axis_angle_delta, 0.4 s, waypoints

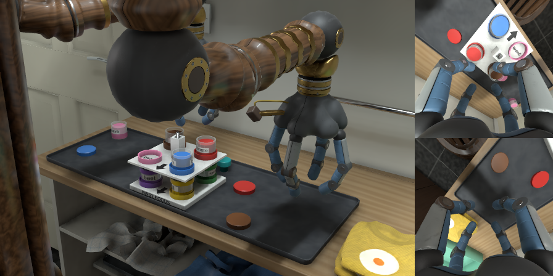R 483 -281 123, 0 0 -100, 100 -8 0, 61, tips 0 -40 179, 41 0 179, 0 41 179, -41 0 179. L 571 34 171, 0 -1 -100, -100 9 0, 62, tips 0 41 179, 41 0 179, 0 -41 178, -41 0 179. Base. Camera -342 -539 571, 80 46 -39, 50 -86 1

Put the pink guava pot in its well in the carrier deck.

right position: 0.0 0.1 0.0; rotation: -1.00 0.00 0.01 0.1; gripper: 6.2; thumb: 0.0 0.0 0.0; index: 0.0 0.0 0.0; middle: 0.0 0.0 0.0; ring: 0.1 0.0 0.0
left position: 4.9 15.1 -2.1; rotation: 0.89 0.46 0.02 0.5; gripper: 6.2; thumb: 0.0 0.0 0.0; index: 0.0 0.0 0.0; middle: 0.0 0.0 0.0; ring: 0.0 0.0 0.0
base: 0.0 0.0 0.0
